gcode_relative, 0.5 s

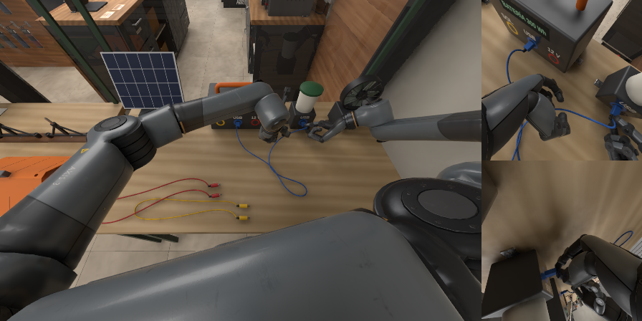R 503 -399 53, 77 60 -23, -51 35 -78, 0, tips 15 42 122, 24 56 125, 6 44 69, -13 41 62. L 480 -270 63, -6 -72 -69, -61 -52 59, 11, tips 17 -27 108, 26 -66 109, 6 -44 75, -13 -40 67. Base. Head -14 58. Camera 117 -17 547, 51 -13 -85, -24 -97 0

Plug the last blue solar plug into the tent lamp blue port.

T1 G91 G1 X1.1 Y1.0 Z0.4 A0.0 B0.0 C0.0 S12.6
T1 M100 (thumb) -0.4 -18.7 1.8
T1 M100 (index) 2.1 18.4 2.4
T1 M100 (middle) 0.0 -0.1 3.5
T1 M100 (ring) 0.0 -0.2 3.4
T2 G91 G1 X0.3 Y0.7 Z-0.2 A0.0 B0.0 C0.0 S10.5
M100 (base) -0.2 0.0 0.0
